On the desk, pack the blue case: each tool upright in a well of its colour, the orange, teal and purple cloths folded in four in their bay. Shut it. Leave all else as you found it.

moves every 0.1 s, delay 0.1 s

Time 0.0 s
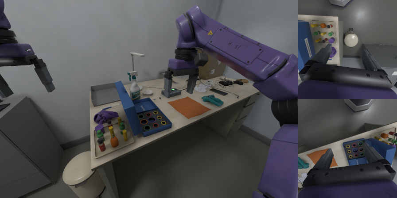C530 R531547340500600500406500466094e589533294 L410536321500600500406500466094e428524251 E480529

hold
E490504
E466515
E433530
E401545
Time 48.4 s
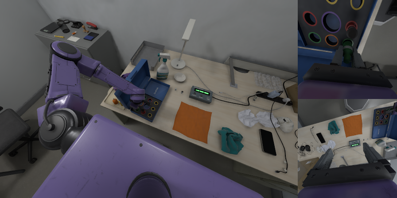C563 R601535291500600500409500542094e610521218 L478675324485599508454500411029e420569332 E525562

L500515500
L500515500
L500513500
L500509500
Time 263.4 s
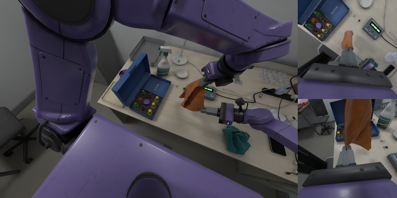C563 R572628300418544537542500591002e631566206 L558589314497597526599500510002e479514292 E525562

R504494499498500495500 L495502502500514500500
R505492499497500494500 L494502502499518500500
R506491499497500493500 L493503502499521500500
R506491498497500492500 L492503503500522500500
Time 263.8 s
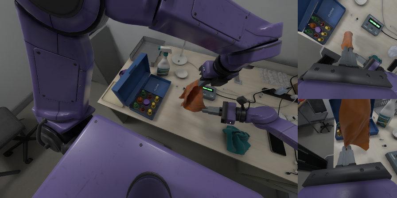C563 R573626300421549536542500591002e631564205 L557590314501597525600500494002e476513295 E525562

R506491498497500492500 L492504503500522500500
R507491498496500492500 L492504502500523500500
R507490498496500493500 L492504501499523500500
R507490498496500492500 L493503501499523500500
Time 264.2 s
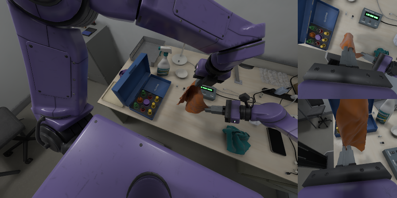C563 R575623299426557534542500591002e630562203 L555591315508597524595500469002e471513299 E525562

R506490498496500492500 L493503502499523500500
R506491498496500492500 L492504502500523500500
R506491498497500493500 L492504502500523500500e484502511
R507491498497500493500 L492504502500523500500
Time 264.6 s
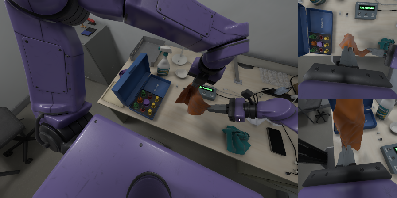C563 R577620298431565532542500591002e629558202 L552592316513597521584500446002e465514304 E525562

R507490498497500492500 L492504502500522500500
R507490498496500492500 L492504501500522500500
R506491498496500492500 L492504501500522500500
R505492499496500491500 L492505501499523501500
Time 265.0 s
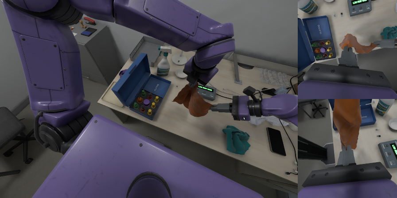C563 R580617297437572529542500591002e629555202 L550594316518597517568500426002e460516308 E525562

R504493499496499491500 L492507501499523501500
R503494499496499490500 L493509500500523501500
R503494499495499490500 L493510500500523501500
R503494500495500490500 L493510500500523501500
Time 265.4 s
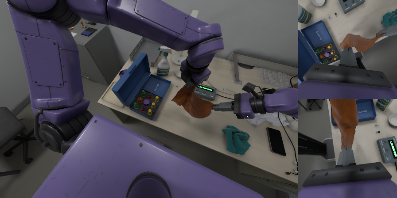C563 R581614297444579526541500591002e627550203 L547596316521597511547500412002e456519312 E525562

R503494500495500489500 L492510500500522501500
R503494500496500489500 L492511500500522500500
R502495499496499489500 L492510500500522500500
R502495499495499490500 L492510500500523501500
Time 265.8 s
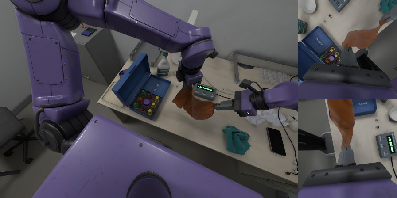C563 R582613297454586521541500591002e625544206 L545600317522597506523501403002e452522316 E525562

R503494499495499490500 L492510499500523501500
R503494500495500490500 L492511499500523501500
R503494500496500490500 L492511499499523501500e494509508
R503494500496499489500 L491510500499523501500
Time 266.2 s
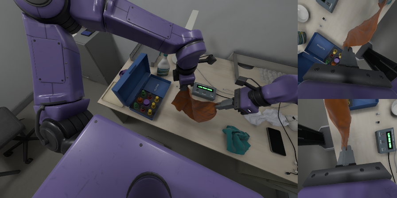C563 R583611297464592516541500591002e622537209 L542603316522598500497501400002e450526320 E525562

R503494499496499489500 L491510500500522501500
R503494499495499490500 L492510500500521501500
R503494499496500491500 L493509500500519501500
R503495500497500493500 L494507500500516500500
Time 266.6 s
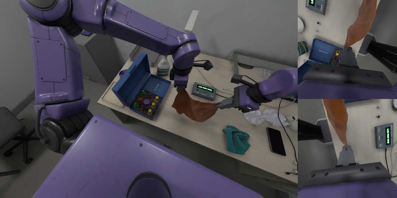C563 R584609297475596511540500592002e618531213 L540606316520598494473500404002e448529322 E525562

R502497500498500495500 L496504500500511500500
L498503499500507500500
L499501499
hold
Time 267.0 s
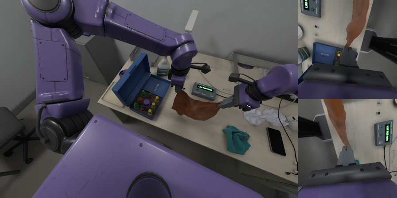C563 R585608297481598509540500592002e616528215 L538608316519598492461500408002e447531323 E525562

hold
hold
hold
hold
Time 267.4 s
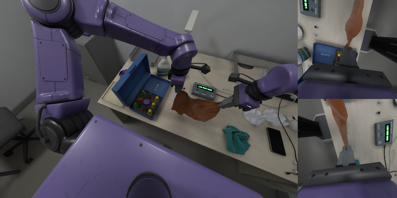C563 R585608297481598509540500592002e616528215 L538608316519598492460500408002e447531324 E525562

hold
hold
hold
hold
